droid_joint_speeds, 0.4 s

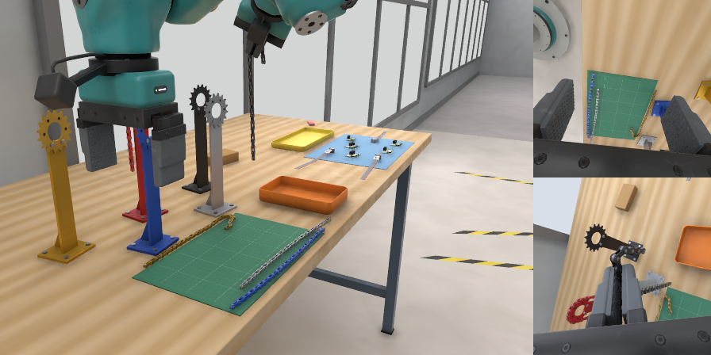R joints -23 38 86 -76 61 -48, 773 -139 341, 60 -48 -64, -80 -43 -42, 5. L joints -8 32 86 -22 67 -71, 662 280 227, 0 0 -100, 100 3 0, 94. Camera 276 618 377, 50 -81 -32, -85 -53 1

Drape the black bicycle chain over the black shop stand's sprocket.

[0.18, 0.24, -0.35, -0.50, -0.16, -0.01, 1.00, 0.00, 0.00, 0.00, 0.00, 0.00, 0.00, 0.00]
